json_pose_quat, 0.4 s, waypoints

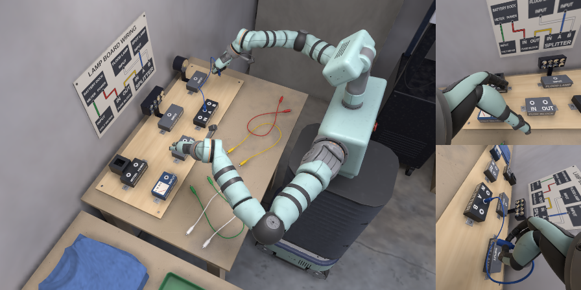R 617 -113 1028, 34 -16 -93, 49 87 3, 2, tips 14 28 91, 15 47 93, 6 37 53. L 518 332 1080, 23 -52 -82, -91 -41 0, 81, tips 13 10 103, 18 -89 104, 3 -89 105. Base. Camera 91 931 2120, 26 -51 -82, -89 -45 0
{"right": {"position": [0.617, -0.113, 1.028], "rotation": [0.186, 0.252, 0.949, -0.035], "gripper": 0.002, "thumb": [0.014, 0.028, 0.091], "index": [0.015, 0.047, 0.093], "middle": [0.006, 0.037, 0.053]}, "left": {"position": [0.518, 0.332, 1.080], "rotation": [0.161, 0.802, -0.518, 0.249], "gripper": 0.081, "thumb": [0.013, 0.010, 0.103], "index": [0.018, -0.089, 0.104], "middle": [0.003, -0.089, 0.105]}, "base": [0.000, 0.000, 0.000]}

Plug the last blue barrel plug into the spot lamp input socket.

{"right": {"position": [0.710, -0.118, 1.012], "rotation": [0.388, 0.221, 0.891, -0.087], "gripper": 0.000, "thumb": [0.020, 0.057, 0.068], "index": [0.023, 0.020, 0.064]}}
